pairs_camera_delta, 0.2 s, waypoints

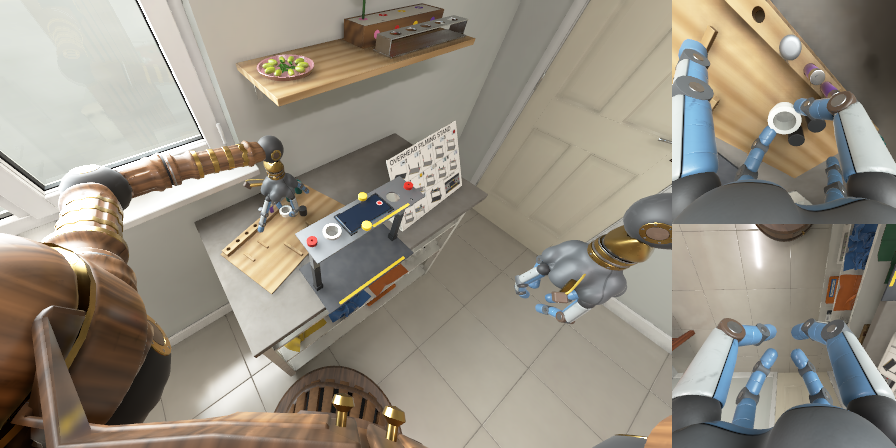R 481 168 579, 0 61 79, 19 -78 60, 38, tips 0 -29 179, 28 0 179, 0 29 178, -28 0 179. L -202 -58 978, 0 61 79, -79 -48 38, 44, tips 0 33 178, 128 0 172, 0 -31 178, -127 0 172. Base. Camera 810, 0 -61 -79

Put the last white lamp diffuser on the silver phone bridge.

R: position x=+0 y=+0 z=+0 rotation rx=-0.2 ry=-0.3 rz=+0.0 grip=+1 thumb thumb_x=+0 thumb_y=+0 thumb_z=+0 index index_x=+1 index_y=+0 index_z=+0 middle middle_x=+0 middle_y=-1 middle_z=-1 ring ring_x=+1 ring_y=+0 ring_z=+0 | L: position x=+0 y=+0 z=+1 rotation rx=+0.3 ry=-0.4 rz=+0.3 grip=-14 thumb thumb_x=+0 thumb_y=-8 thumb_z=-3 index index_x=-1 index_y=+0 index_z=+0 middle middle_x=+1 middle_y=+13 middle_z=-5 ring ring_x=+6 ring_y=+0 ring_z=+3 | base forward=+0 left=+0 turn_left=+0.0
